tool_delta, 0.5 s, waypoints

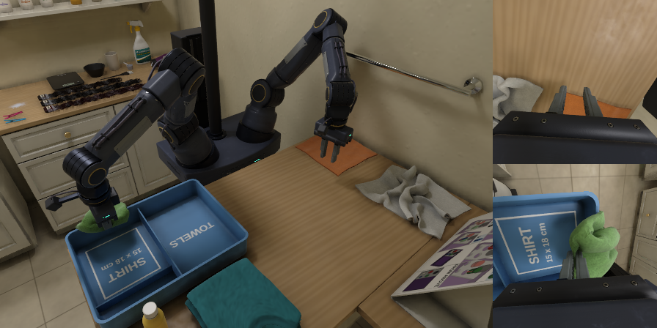R -373 632 570, -13 98 18, -58 -22 78, 4. L 272 620 853, 0 100 0, -73 0 69, 30. Base. Camera 733, 0 61 79, 100 0 0

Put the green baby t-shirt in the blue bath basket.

R500488499498500500498 L500500500 B500500500
